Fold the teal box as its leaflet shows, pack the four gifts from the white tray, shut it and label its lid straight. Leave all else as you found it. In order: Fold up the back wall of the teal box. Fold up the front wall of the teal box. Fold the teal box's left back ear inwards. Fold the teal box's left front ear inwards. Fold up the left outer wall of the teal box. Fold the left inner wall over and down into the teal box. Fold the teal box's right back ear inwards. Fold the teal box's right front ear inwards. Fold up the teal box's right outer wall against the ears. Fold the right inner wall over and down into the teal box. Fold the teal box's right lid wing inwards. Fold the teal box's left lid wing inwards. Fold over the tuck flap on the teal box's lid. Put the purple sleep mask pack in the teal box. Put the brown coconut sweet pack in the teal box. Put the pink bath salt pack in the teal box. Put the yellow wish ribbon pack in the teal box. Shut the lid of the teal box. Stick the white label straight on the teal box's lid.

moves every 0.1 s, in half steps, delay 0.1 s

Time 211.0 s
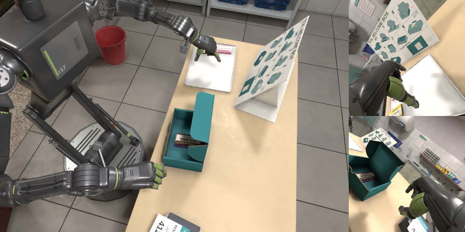C557 R487697322541591509589458520027t515518624i515576625m506544575r490540566l479539559e372680306 L544715475511598515402509515065t515507625i515399625m506457575r490460566l479461560e463686527

L552502586502500506500
L551502585502498506500
L550502585502498504500
L551502585502500504500
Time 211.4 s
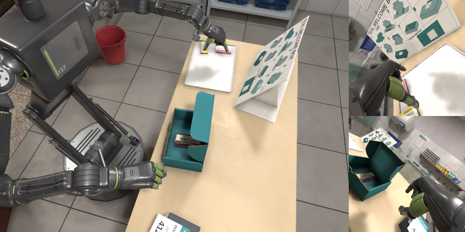C557 R487697322541591509589458520027t515518624i515576625m506544575r490540566l479539559e372680306 L556716494507598516401505515065t515507625i515399625m506457575r490460566l479461560e464680530

L550504585502500506500
L547506580502498504500
L541514571502498504500
L526536545
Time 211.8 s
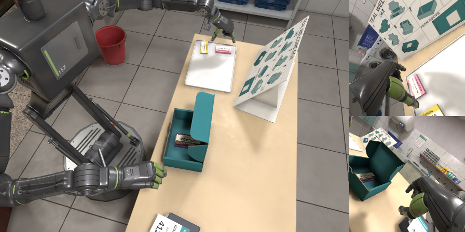C557 R487697322541591509589458520027t515518624i515576625m506544575r490540566l479539559e372680306 L566719512503599516401500514065t515507625i515399625m506457575r490460566l479461560e468676529

L510552519
L500538504
hold
hold
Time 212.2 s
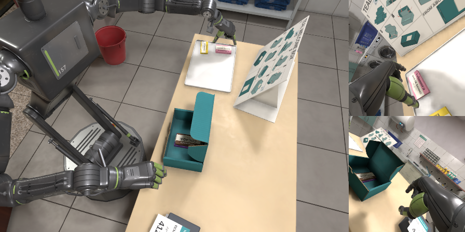C557 R487697322541591509589458520027t515518624i515576625m506544575r490540566l479539559e372680306 L568726515502599517401500514065t515507625i515399625m506457575r490460566l479461560e469679527

hold
L497498499
hold
hold
hold
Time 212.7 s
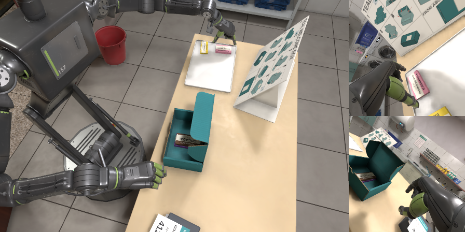C557 R487697322541591509589458520027t515518624i515576625m506544575r490540566l479539559e372680306 L568726514503599517401500514065t515507625i515399625m506457575r490460566l479461560e469679527

L497496497
hold
L497498499
hold
L497506499
L497522497500498500500
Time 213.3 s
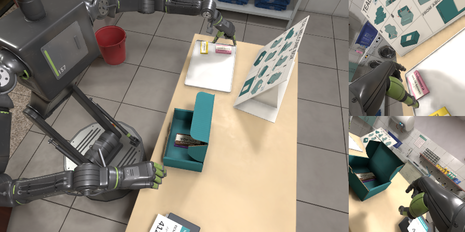C557 R487697322541591509589458520027t515518624i515576625m506544575r490540566l479539559e372680306 L568727514503599517401500514065t515507625i515399625m506457575r490460566l479461560e469679527

L496532495
L498530494
L498526496
L497526499
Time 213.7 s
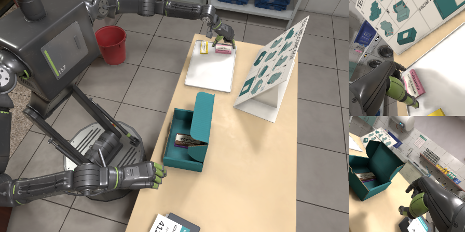C557 R487697322541591509589458520027t515518624i515576625m506544575r490540566l479539559e372680306 L568734513502599517401500514065t515507625i515399625m506457575r490460566l479461560e468683525

L497518499t500496500i500505500
hold
Li499505500
L498496501t501495500i500505500
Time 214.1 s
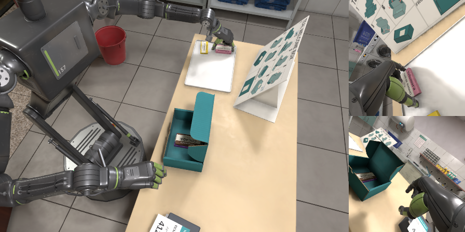C557 R487697322541591509589458520027t515518624i515576625m506544575r490540566l479539559e372680306 L567737513502599517401500514061t515505624i515403625m506457575r490460566l479461560e468684524

L500496500t501495500i500506500
L500496500t500495500i500505500
Li500502500
Lt500491501i500507501m500500498r500500499l500500499
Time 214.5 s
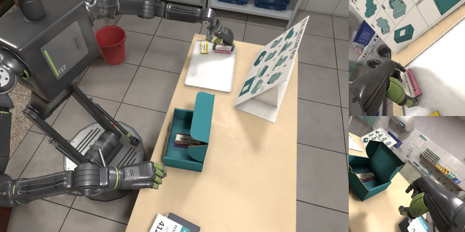C557 R487697322541591509589458520027t515518624i515576625m506544575r490540566l479539559e372680306 L568737513502599517401500514056t515502624i515407625m506457575r490460566l479461560e469684524

Lt501486502i501513501m500500497r500500497l501500497
Lt501484502i501515501m500500497
Lt501483501i501516500m500500497r500500497l501499497
L497486499m500500497r500500497l501499497
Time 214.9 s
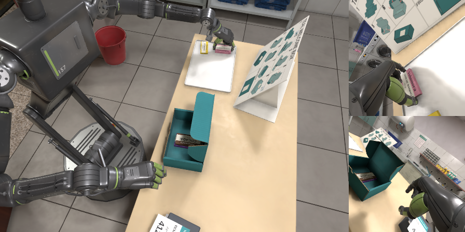C557 R487697322541591509589458520027t515518624i515576625m506544575r490540566l479539559e372680306 L568737513502599517401500514053t515501625i515409626m506457571r490460563l479461556e468683524

L497466499m500500497r500500497
L497440499m500500497r500500497l500500498
L497416497
L490412487m500500497r500499497l500500498
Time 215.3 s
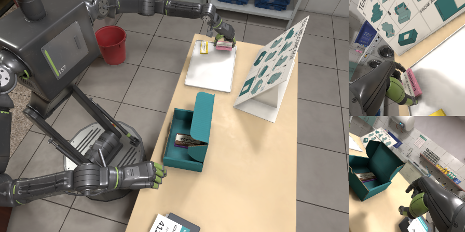C557 R487697322541591509589458520027t515518624i515576625m506544575r490540566l479539559e372680306 L568725513502599517401500513053t515500625i515409625m506457567r490460560l479460554e469679527

L478430468499500498500
L465456448498500496500m500500497l500499498
L451478427500502496500
L444490415500502496500m500499498r499499499l500499499
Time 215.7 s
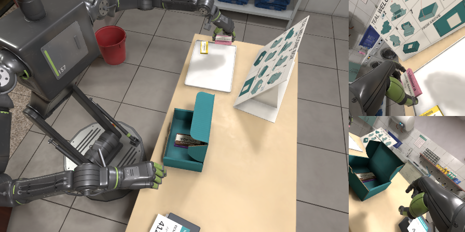C557 R487697322541591509589458520027t515518624i515576625m506544575r490540566l479539559e372680306 L561715503505598517401503514053t515500625i515409625m506457564r490459557l479459552e466677530

L443494413498502494500
L443494413498500494500
L443494411498500494500m500499499r500498499l500499500
L443494413498502494500
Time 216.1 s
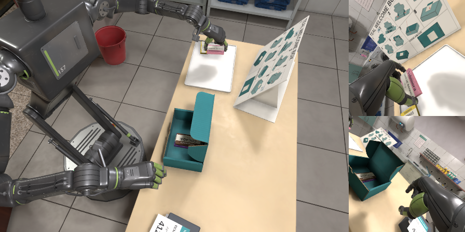C557 R487697322541591509589458520027t515518624i515576625m506544575r490540566l479539559e372680306 L550714484510598516401508514053t515500625i515409625m506455563r490458556l478459551e463682529

L443494413498502494500
L444494415498502494500
L444496415498502494500e514528466
L444496415500500496500
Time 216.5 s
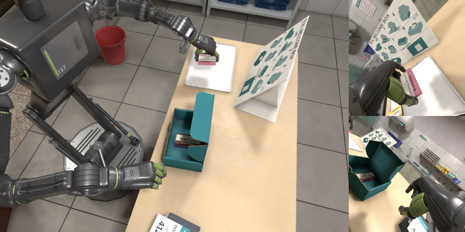C557 R487697322541591509589458520027t515518624i515576625m506544575r490540566l479539559e372680306 L538713465515598515402512515054t515500625i515409625m506455562r490457556l478458551e465689523

L446494414500500496500
L446494414498502494500
L444496415498502494500
L444496415498502494500
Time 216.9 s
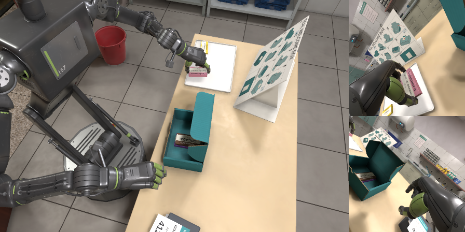C557 R487697322541591509589458520027t515518624i515576625m506544575r490540566l479539559e372680306 L527712446519597514403517516054t515500625i515409625m506455562r490457556l478458551e468698510

L446494414498502494500
L446494414498500494500
L448496414499500494500e511528413
L453496411e512520410
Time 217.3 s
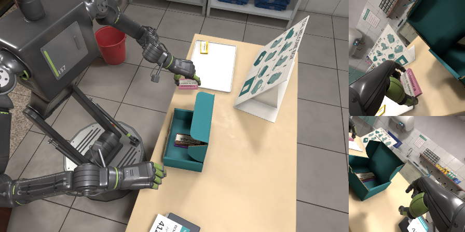C557 R487697322541591509589458520027t515518624i515576625m506544575r490540566l479539559e372680306 L515712426524596513404521516054t515500625i515409625m506455562r490457556l478458551e470706492

L463496409500502500500
L471498408
L479500405t499485500
L490500404499502503500
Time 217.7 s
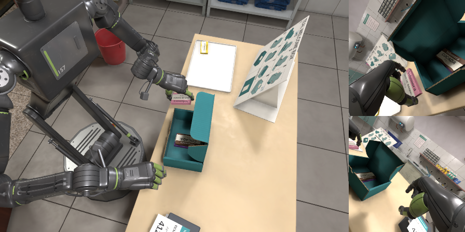C557 R487697322541591509589458520027t515518624i515576625m506544575r490540566l479539559e372680306 L509711405524596514404522517054t515500625i515409625m506455562r490457556l478458551e472708470

L501502406500502504500
L517504408501502508500
L534506412501502513500e513470418
L541518422500502515500e512470432
